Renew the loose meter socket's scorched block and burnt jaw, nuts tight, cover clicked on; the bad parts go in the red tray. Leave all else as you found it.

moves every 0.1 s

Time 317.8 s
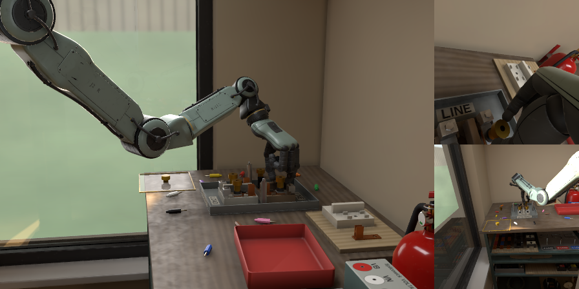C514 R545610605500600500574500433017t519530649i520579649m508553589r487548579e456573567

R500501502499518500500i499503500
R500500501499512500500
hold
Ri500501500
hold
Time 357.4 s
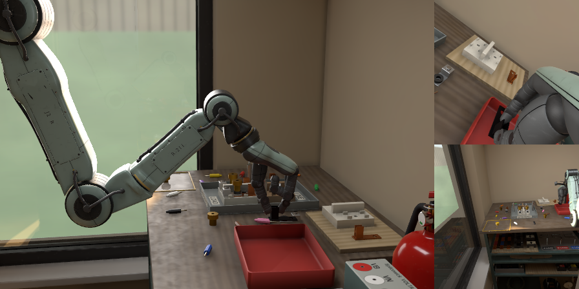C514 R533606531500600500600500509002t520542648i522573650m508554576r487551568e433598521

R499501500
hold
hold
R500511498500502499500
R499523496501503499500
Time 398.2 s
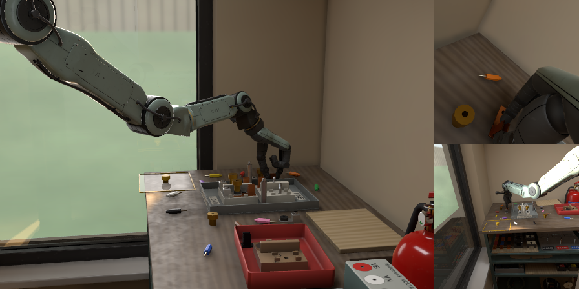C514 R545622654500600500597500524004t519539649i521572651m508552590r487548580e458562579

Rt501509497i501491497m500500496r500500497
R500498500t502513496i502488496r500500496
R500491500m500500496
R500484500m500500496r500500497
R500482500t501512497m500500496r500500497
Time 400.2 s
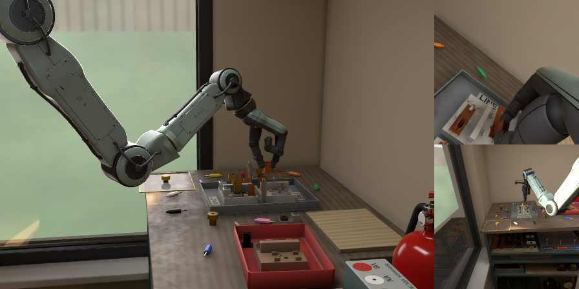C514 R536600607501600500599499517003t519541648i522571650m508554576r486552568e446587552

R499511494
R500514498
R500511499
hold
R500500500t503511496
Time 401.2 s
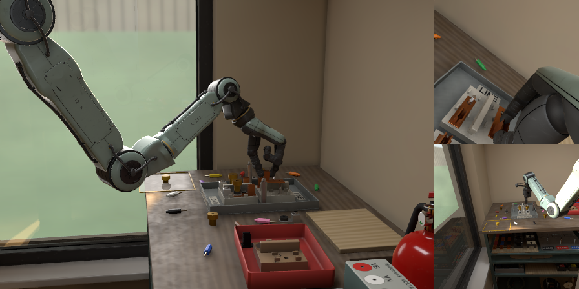C514 R535606605501600500599499512003t520541648i522571650m508554576r486552568e443589551

R500502500
R502503499
R502503499
R502502499
R502502499
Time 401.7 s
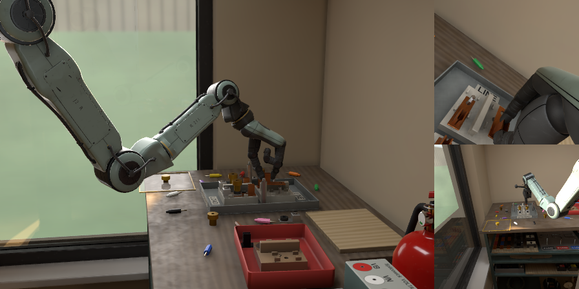C514 R536608605502600500600498509003t520541648i522571650m508554576r486552568e443589551

R501502500
R500502500
R499502500
hold
hold
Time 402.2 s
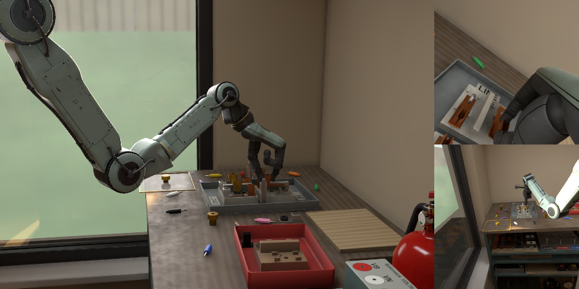C514 R536609605502600500600498509003t520540648i522571650m508554576r486552568e443589550

R499502503494500499500
R498505505488500498500
R498507506486498498500
R499508504487495498500
R500507502493496498500
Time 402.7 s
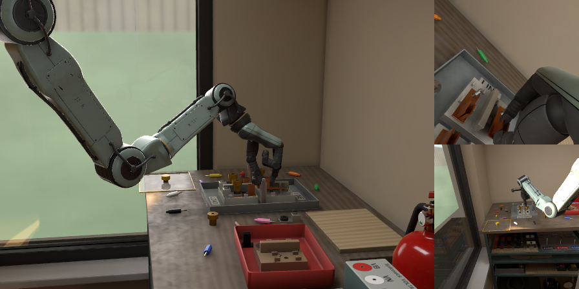C514 R535612606505598482599497513003t520540648i522571650m508554576r486552568e443587555

R500506500498501499500
R500504504500513500500
R501502508501522500500
R501502504506514500500
R500503496511501500500
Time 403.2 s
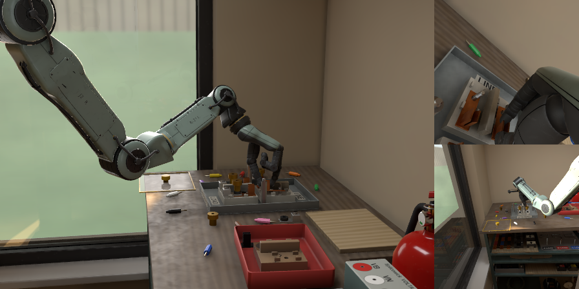C514 R535614608502598483600496493003t518540648i522571650m508554576r486552568e444585559

R500503490513489501500
R502503488513482502500
R501501492509487501500
hold
R500500500
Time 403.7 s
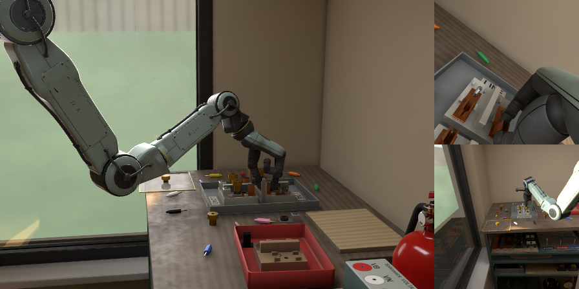C514 R536615604502600500599498511003t520540648i522571650m508554576r486552568e441591549

hold
Rt501509498i501492497
Rt500503499i500497499
Rt500499500i500501500
hold
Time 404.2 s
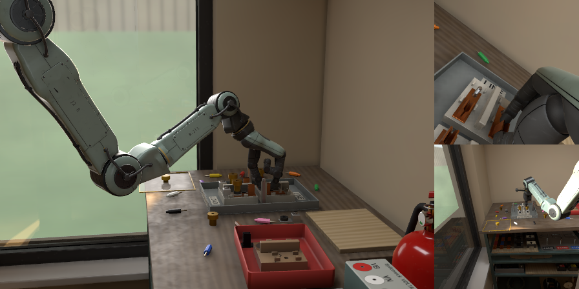C514 R536615604502600500599498511004t520539648i522571650m508554576r486552568e441590549

Rt500499500i500501500
hold
Rt501497500i500503500
Rt501496500i500504500
Rm500500501r500500501
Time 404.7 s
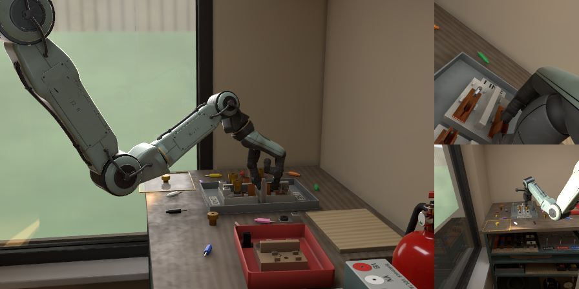C514 R536615604502600500599498511010t520536648i522575650m508554576r486552568e441590549

Rt499498500i499503500m500499506r500498505
R500498500i499503500m500500507r501497508
R500490500r501497508
R500481500m499501505r500499506
R500480500t500499501m499500503r500500504
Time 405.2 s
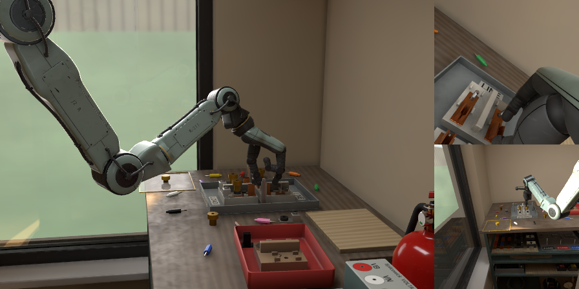C514 R536612604502600501599498511013t520534648i521579650m508553583r487548576e442590550

R500484500500499500500m500500503
R499488503499497500500m500500503
R499492507498493500500
R498496516497485499500m500500502
R498498523496477499500m500499502
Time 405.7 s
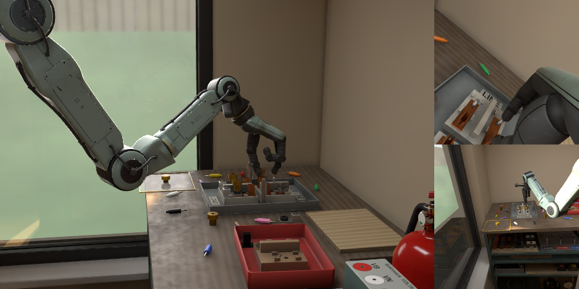C514 R535605608503600498597497523014t520533649i521579650m508553588r487549579e444588552

R497498528495473499500
R497497530495470498500
R496498531495469498500
R496498531495470498500
R496498531495470499500
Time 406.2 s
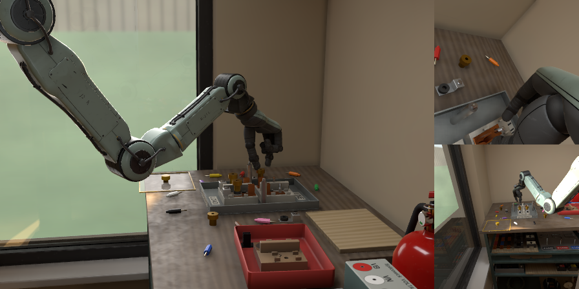C514 R534604622509599491574500567014t520533649i521579650m508552590r487549579e449583557

R496498530495469499500
R496498530495469498500
R496498530496470498500
R496497530496470499500
R496498530495469499500
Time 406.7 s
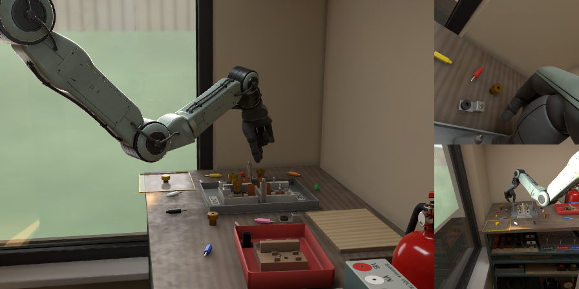C514 R532603639518598488525507596014t520533649i521579650m508552590r487549579e458573565

R496500530495470498500
R496504528495472499500
R497518520497480499500
R499530510499489499500
R500532503500495500500
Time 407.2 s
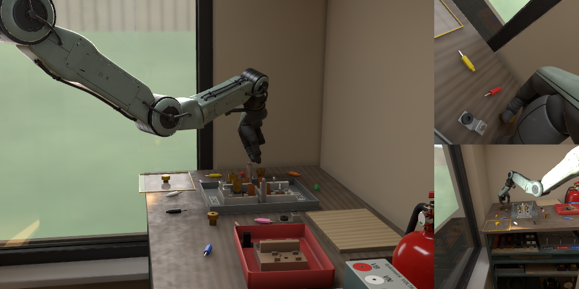C514 R531610653526596490477516596014t520533649i521579650m508552590r487549579e464561574

R500525500
R500514499
hold
R500500500
hold
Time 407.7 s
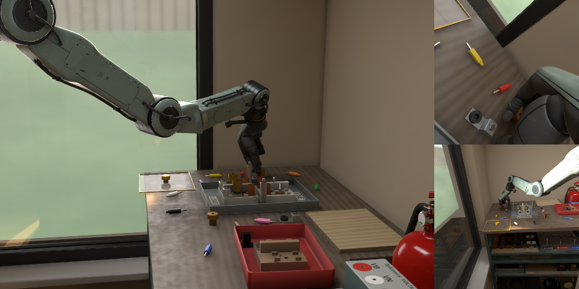C514 R531617653526596491476516596014t520533649i521579650m508552590r487549579e464561574

R500501500
R500508500500498500500
R500515499500496500500
R500517499
R500515499
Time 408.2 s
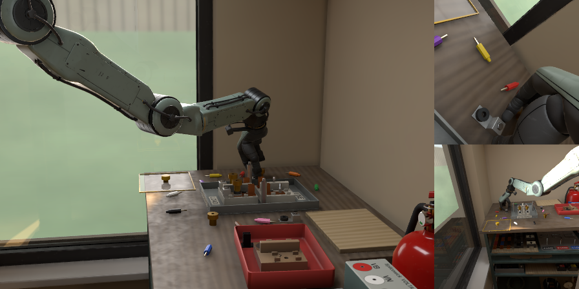C514 R531623653526596491473516595014t520533649i521579650m508552590r487549579e464561574

R500509499
hold
hold
Rt500504500i500498501
Rt500506500i500497501
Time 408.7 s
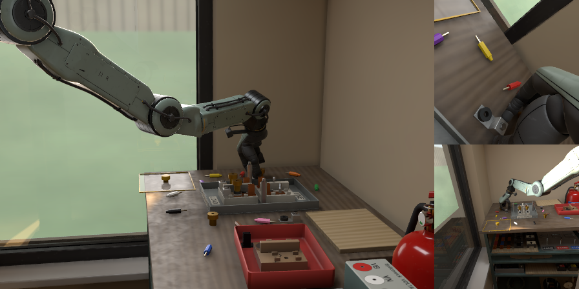C514 R531624653526596492473515595011t520535649i521578650m508552590r487549579e464561574

Rt500506500i500496500
Rt500506500i501493500
Rt500504499i501494499
Rt501512496i502487496m500500497r500500498
R500503499t502519493i503480493m500499496r500500496
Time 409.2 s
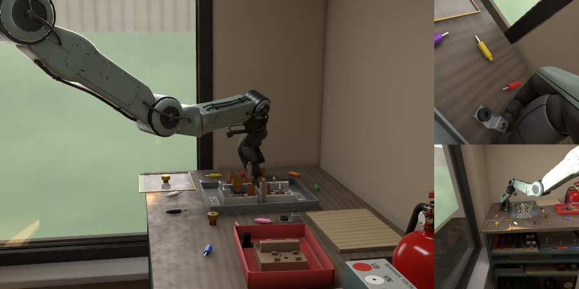C514 R531624653526596492473515595006t520538649i521575650m508552588r487549578e464561574

Rt502522492i504478492
R500497499t502522493i504478492m500500496r500500497
R500489499m500500496r500500497
R500481500t502518494i502480493m500500496r500500497
R500476500t502511497i501487496m500500496r500501497
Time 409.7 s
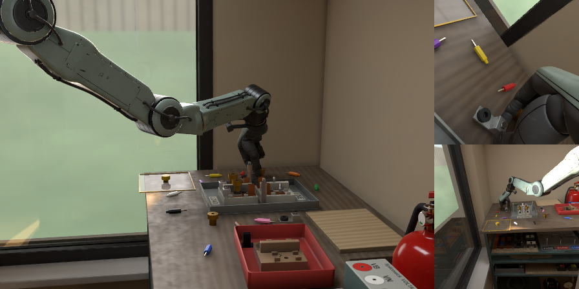C514 R531620653526596492473516595005t519539648i522575650m508552582r487549573e464561574

R500471500t502510497i501488496m500500496r500501497
R500466500t502513497i502486496m500500496r500501497
R502466497t502515496i503484495m500501497r500501497
R506469492t502518495i503482494m500501498
R511476485500501500500t502520494i503480493m500501498r500501498
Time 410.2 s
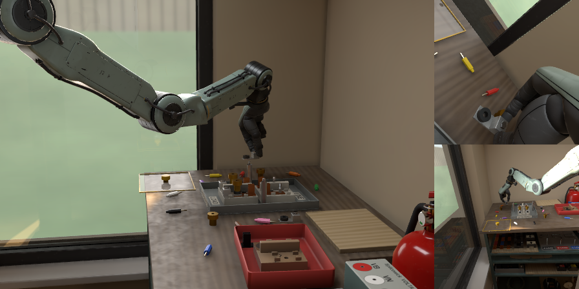C514 R532601651527596492473515595006t519539649i521575650m508553577r487550568e466559574

R515486479500502500500t503521493i504477492m500501499r500501499
R519496473499503501500m500501499
R523501467499503501500
R525503465500503500500
R525503465500503500500t503515496i501484495
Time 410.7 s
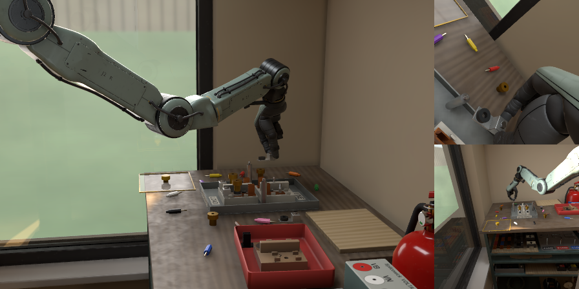C514 R544600634526596490478516596006t519540648i523575651m508554576r487551568e471560566

R522502469500503500500t502509498i500489497r500501499
R517502476
R511505484500501500500
R506509491t502510497i501489497
R503513496
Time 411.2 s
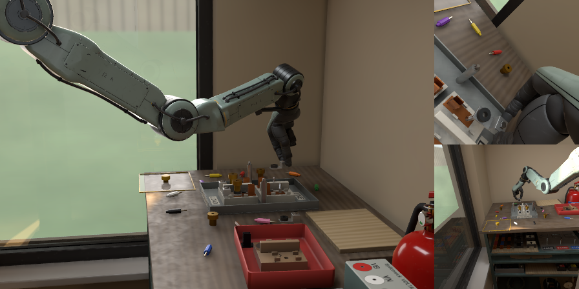C514 R551603624525596490481515597007t520539649i521575651m508554576r487552567e474560560

R501514499
R500511500
R499506500
hold
hold
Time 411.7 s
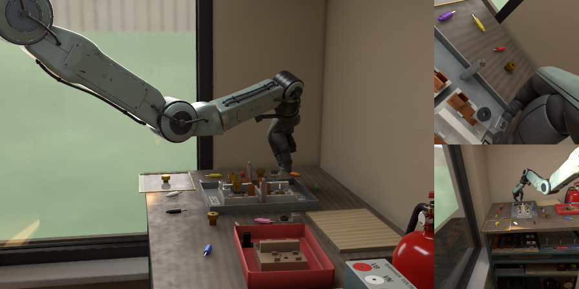C514 R551607624525596490481515597007t520539649i521575651m508554576r487552567e474561560

hold
R500501499501502502500
R501503498502503503500
R502503498501502502500
R501503500500501501500
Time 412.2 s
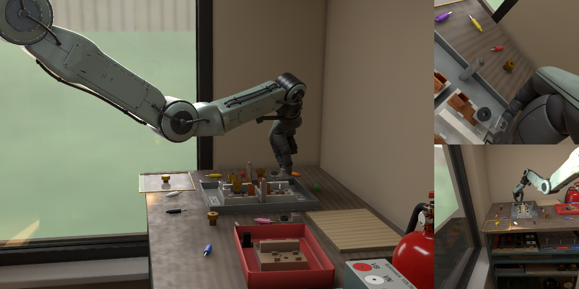C514 R551608623522597491483513598007t520539649i521575651m508554576r487552567e474561559

R500502501
R500502502
R500502501
R500502500
hold
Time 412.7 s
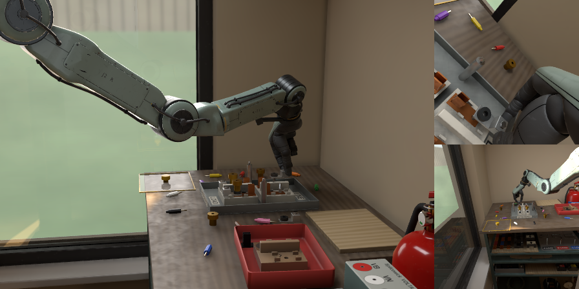C514 R551610624522597490483513598007t520539649i521575651m508554576r487552567e474560559

R500501500
R500502500
R500502500
R500503500
R500503499
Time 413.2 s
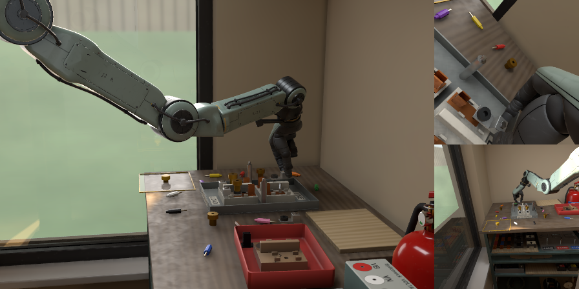C514 R552611624522597490483513598007t520539649i521575651m508554576r487552567e474560559

hold
hold
hold
R500502501495503501500
R501504502490505502500
R502505504488506502500t501511497i502488496r500500501
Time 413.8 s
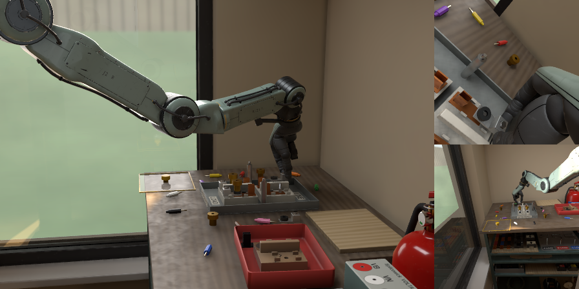C514 R552612624520596483487520597007t520539649i521575651m508554576r487552567e475557562

R502507503489505502500t501513496i502485495
R501506502494503501500t501515496i503483495
R500504501498499500500t502517495i503482494
R499502503500489499500t502520494i503480493
R497501505501480499500t501513496i501486495r500500499
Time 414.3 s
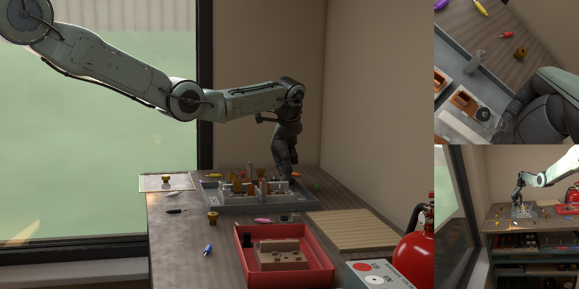C514 R552615624518594472488530595006t520539649i522575650m508554576r487552568e478549567

R499501502505487501500t501511497i501488496
R501501498509499503500t501513496i502487496
R502502495511506503500t501517495i502485495
R501501494511509502500t501519495i503483495
R501501495507507501500t502520494i503481494r500500501
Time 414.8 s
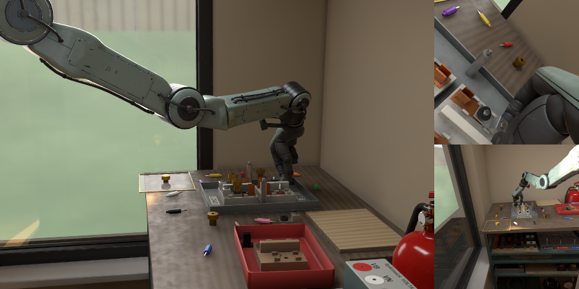C514 R552616624518597486478517596007t520538649i521574650m508554576r487552567e478555561

Rt503522493i504478493
Rt502517494i503480493
Rt502511497i502486496
Rt501506498i501492497
R500500499t501502499i501497499
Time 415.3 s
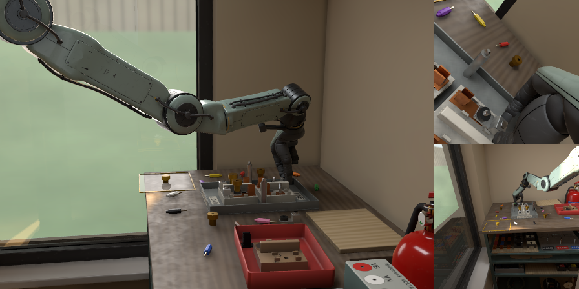C514 R552616624517598490482513598006t520539648i521575650m508554576r487552568e477556560

Rt500501500i501500500
Rt500499500i500500501
Ri499500500
Rt500498500i499500499
Rt500496500i500502499
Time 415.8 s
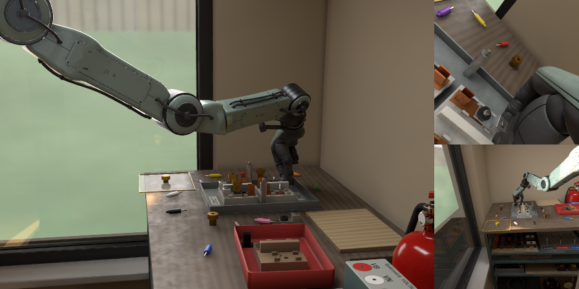C514 R552616624517598490483513598007t519539648i521577651m508554576r487552568e477557560

Rt501493500i500504499m500499503r500498503
Rt501492501i500503500m500499505r500497507
Rt500491502i499501500m500500507r500497508
R501499499t501491502i500499500m500500507r500498507
R505496499m500500503r500499505
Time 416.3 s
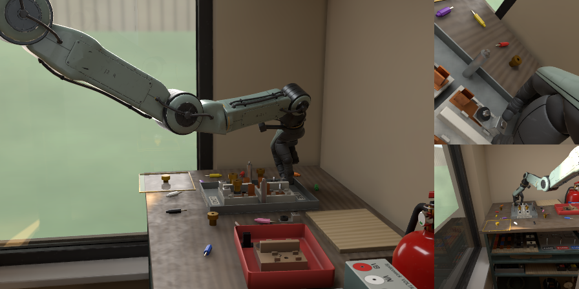C514 R552616624517598490482513598013t519535648i520581650m508553583r487549576e477556560

R509492500t501492501i500499500m500500503
R507484501t501496501m500500503r500500502
R503479501t500503500
R501484500m499500503
R500490499t500505499
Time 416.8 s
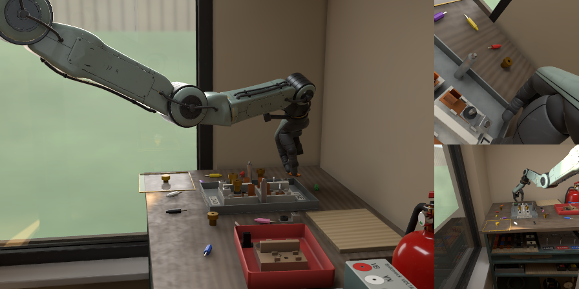C514 R555609624517598490483513598018t520529650i521580650m508553587r487548579e480552561

R500494494501501500500m500500502
R499496486503502500500
R498501472505503500500m500500501
R498504461506503499500
R497506451508504499500
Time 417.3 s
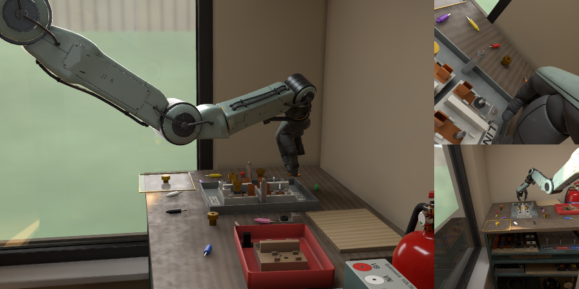C514 R554607616518598494486508599014t520533649i521580650m508553589r487548579e476563552

R496507445509505499500
R497508443509506499500
R497508444510506499500
R497507445509505499500
R497507449508504499500
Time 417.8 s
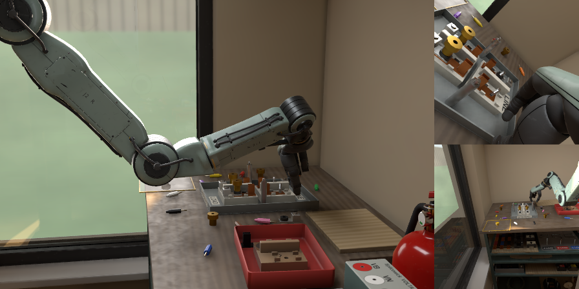C514 R552611584521597511497489599014t520533649i521580650m508553589r487548579e465580531

R498506459507504499500
R498507471505503499500
R499510484
R500513494
R501509499
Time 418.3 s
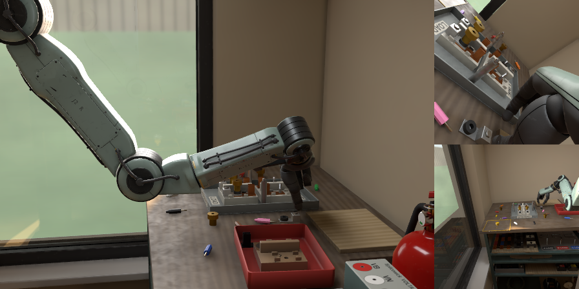C514 R552615570523595518500481598014t520533649i521580650m508553589r487548579e460585524

hold
hold
hold
hold
R500509500500503500500
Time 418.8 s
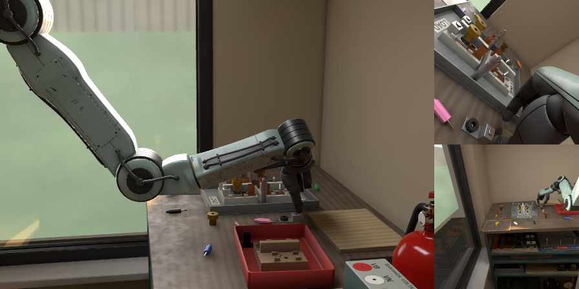C514 R552616570523596518500481598014t520533649i521580650m508553589r487548579e460585524

R500517500501506501500
R500519501
R500515501
R500509500
hold
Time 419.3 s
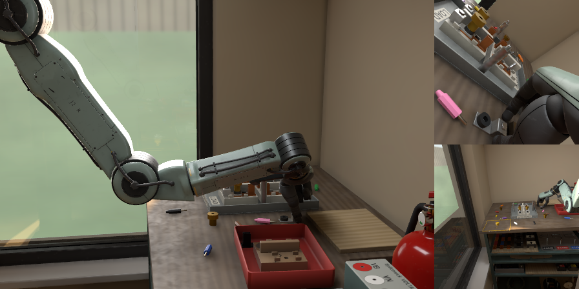C514 R552624570523596518506481598013t520534648i521580650m508553589r487548579e457586524

R500502500500501500500
Rt500498501
R500502500500500500500
Rt500499501i500498500
Rt500503500i501494500
Rt500504500
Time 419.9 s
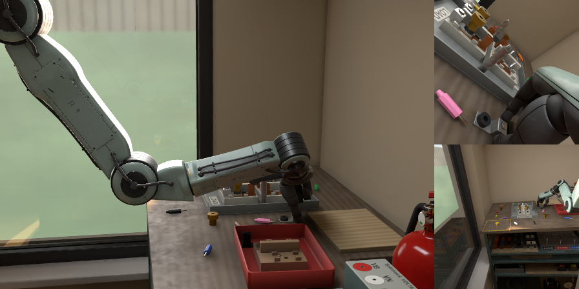C514 R552624570524596517506481598011t520535649i521578650m508553589r487548579e457587524

Rt500505500i501494500
Rt500501500i500498500
Rt501508498i501490497m500500499r500500499
Rt502516495i502483494m500500496r500500496
Rt502521493i503478492
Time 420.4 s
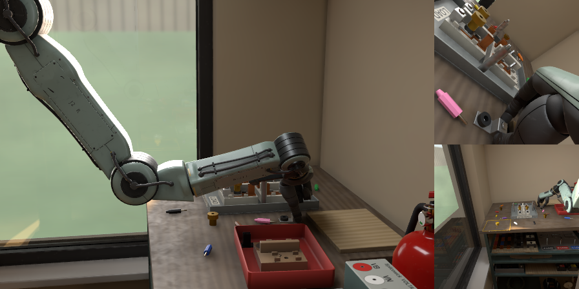C514 R552624570524596517506481598006t519538649i521573650m508553587r487548577e457587524

R500501500i503480493m500500496r500500496
R500493501t503522493i504479493m500500496r500500497
R500485502m500500496r500500497
R501482506t502515495i502485495m500500496r500501497
R500483512500499500500t501510497i500491497m500500496r500501497
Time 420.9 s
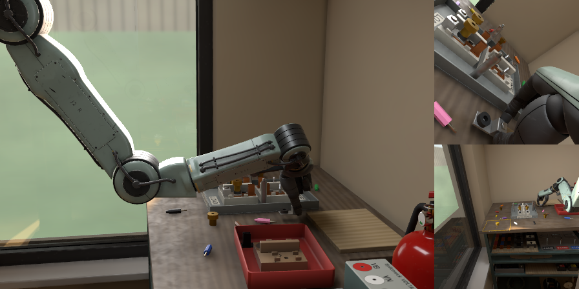C514 R552619571524596517506481598006t520538649i522573650m508553581r487549572e458586524

R501484522500498500500t501512497i501488497r500501497
R502484531500498500500t501515496i502486496m500500497r500501497
R502482539500498500500t501510497i501490497m500501497
R502479545500497500500r500501498
R501479545501497500500m500501498r500502499
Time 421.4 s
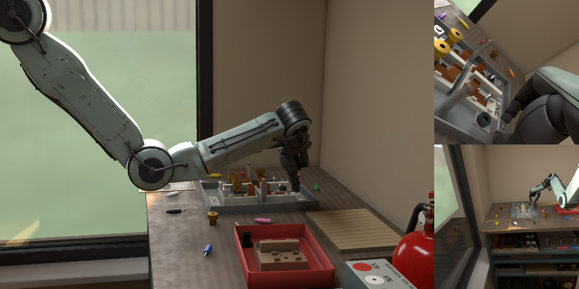C514 R553608592523596518501481598008t519537648i521573650m508554576r487550568e463581532

R501480543501498500500t501512497
R501484534500498500500t501514496i502488496
R501489525t501512497i501490497
R501497515501499500500t501514496i502487496
R500505508t501511497i501491497r500500499
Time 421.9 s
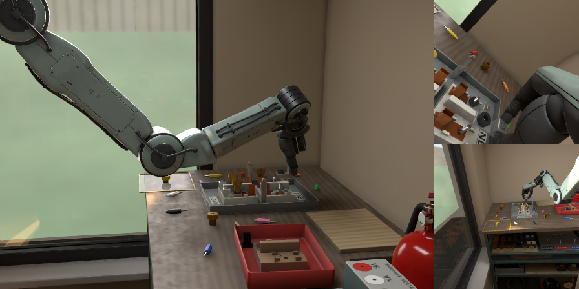C514 R553602606522596519499481598008t519537648i521573650m508554575r487552568e468576540

R500511503
R500514501
R500509500
hold
hold
R500500500
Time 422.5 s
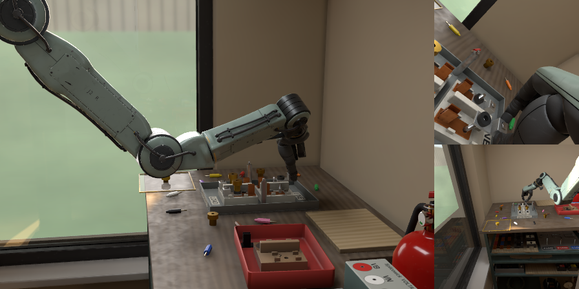C514 R553607607522596519499480598008t519537648i521574650m508554575r487552567e467577540

hold
R499502499499498500500
R498504498498496500500
R499504500498497500500
R501503502
